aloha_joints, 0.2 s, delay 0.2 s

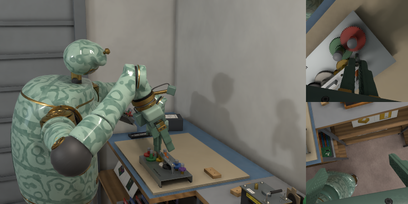R joints 111 75 -61 131 145 -121 80, 399 -293 316, 39 14 -91, 34 -94 0, 110. L joints 96 55 -92 128 118 -106 -109, 397 213 93, 1 0 -100, 58 81 1, 8. Torso joints 274. Base. Camera 363 -1293 680, 1 97 -24, 100 -1 0
[1.677, 0.959, -1.603, 2.240, 2.060, -1.847, -1.897, 0.07, 1.933, 1.310, -1.070, 2.288, 2.524, -2.115, 1.404, 1.00, 0.274, 0.000, 0.000, 0.000]

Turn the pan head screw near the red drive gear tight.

[1.676, 0.962, -1.603, 2.240, 2.059, -1.847, -1.900, 0.21, 1.933, 1.310, -1.071, 2.288, 2.525, -2.115, 1.405, 1.00, 0.274, 0.000, 0.000, 0.000]
